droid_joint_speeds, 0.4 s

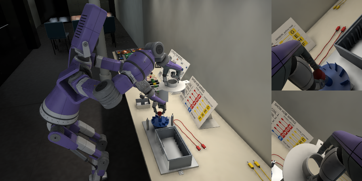R joints 142 67 -87 98 88 -79 23, 542 -314 412, 1 0 -100, 99 16 1, 33, tips 15 14 124, 15 80 125, 7 45 63, -10 43 56. L joints 101 -5 -87 81 37 -78 71, 514 -192 136, 0 0 -100, -95 30 0, 12, tips 15 -28 124, 15 -64 125, 7 -45 63, -10 -43 56. Torso joints 403. Base. Camera 209 -1162 883, 14 86 -49, 98 -20 -6

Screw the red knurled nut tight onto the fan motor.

[0.00, 0.00, 0.00, 0.00, 0.00, 0.00, 0.00, 0.81, 0.000, 0.000, 0.000, 0.000, 0.000, 0.000, 0.000, 0.000, 0.000, 0.000, 0.000, 0.000, -0.01, 0.00, -0.01, -0.02, -0.01, 0.02, 0.00, 1.00, 0.000, 0.000, 0.000, 0.000, 0.000, 0.000, 0.000, 0.000, 0.000, 0.000, 0.000, 0.000, 0.000, 0.000, 0.000, 0.000]
